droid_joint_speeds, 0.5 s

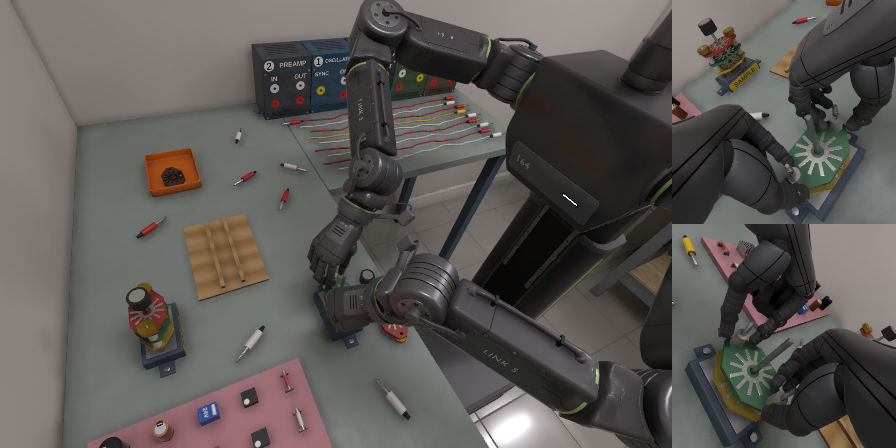R joints 104 28 -121 104 57 -42 72, 546 -31 91, 0 4 -100, 91 42 2, 19, tips 13 23 105, 18 52 105, 3 56 105, -11 50 102, -24 52 92. L joints 66 32 -68 93 69 -65 38, 552 37 92, -27 -24 -93, -89 42 15, 13, tips 13 -19 105, 13 -53 107, 6 -37 57, -8 -35 51, -18 -34 46. Torso joints 696. Base. Camera 738 275 619, -34 -59 -73, -91 41 9

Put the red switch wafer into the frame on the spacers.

[0.24, 0.01, 0.04, 0.08, 0.29, -0.08, -0.10, 0.16, 0.000, -0.036, 0.000, 0.000, 0.039, 0.000, 0.000, 0.035, 0.000, 0.000, 0.041, 0.000, 0.001, 0.041, -0.004, 0.08, 0.14, 0.07, 0.17, 0.08, -0.10, 0.02, 0.81, -0.002, -0.010, 0.001, 0.000, 0.008, 0.002, 0.000, -0.001, 0.003, 0.000, 0.000, 0.006, 0.002, 0.002, 0.004, 0.001, 0.000, 0.000, 0.000]
